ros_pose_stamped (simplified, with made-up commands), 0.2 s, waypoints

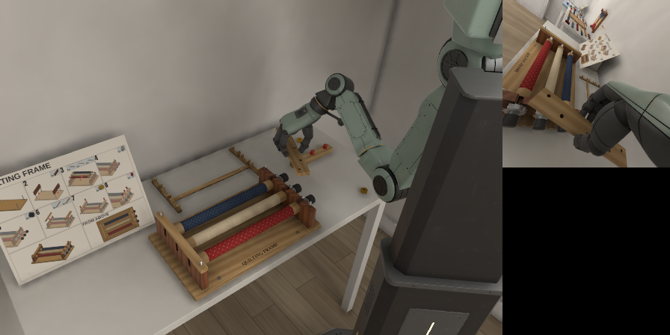R 425 320 1004, 9 5 -99, -28 96 2, 35, tips 20 23 149, 32 77 150, 8 78 150, -13 51 67. Base. Camera -752 396 1871, 77 4 -63, 8 -100 4
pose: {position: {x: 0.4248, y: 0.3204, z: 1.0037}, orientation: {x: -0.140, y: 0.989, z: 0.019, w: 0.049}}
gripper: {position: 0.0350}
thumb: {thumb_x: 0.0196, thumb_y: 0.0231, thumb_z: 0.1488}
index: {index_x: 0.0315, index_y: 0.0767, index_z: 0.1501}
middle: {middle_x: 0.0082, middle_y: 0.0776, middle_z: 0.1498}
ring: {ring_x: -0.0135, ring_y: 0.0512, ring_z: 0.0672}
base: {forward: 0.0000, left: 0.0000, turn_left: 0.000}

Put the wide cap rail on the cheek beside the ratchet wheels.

pose: {position: {x: 0.3780, y: 0.3192, z: 1.0015}, orientation: {x: -0.220, y: 0.975, z: 0.021, w: 0.038}}
gripper: {position: 0.0211}
thumb: {thumb_x: 0.0219, thumb_y: 0.0521, thumb_z: 0.1418}
index: {index_x: 0.0292, index_y: 0.0619, index_z: 0.1453}
middle: {middle_x: 0.0074, middle_y: 0.0648, middle_z: 0.1448}
ring: {ring_x: -0.0134, ring_y: 0.0512, ring_z: 0.0671}
base: {forward: 0.0007, left: 0.0000, turn_left: 0.000}
